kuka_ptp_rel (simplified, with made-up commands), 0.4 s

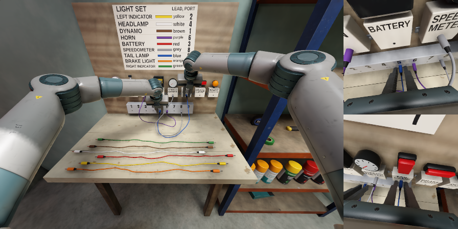R joints 115 17 -108 70 -93 67 -124, 851 -102 176, 58 -1 -82, -2 -100 0, 22. L joints 107 17 -109 77 -103 62 -114, 841 78 61, 57 -1 -82, -2 -100 0, 22. Torso joints 519. Base. Camera 147 -1 447, 86 -1 -51, -1 -100 0

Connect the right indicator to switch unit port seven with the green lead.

R: PTP_REL {A1 1.40, A2 1.27, A3 0.09, A4 3.44, A5 -0.08, A6 0.84, A7 1.92}
L: PTP_REL {A1 1.32, A2 1.16, A3 0.11, A4 3.34, A5 -0.19, A6 1.05, A7 1.85}
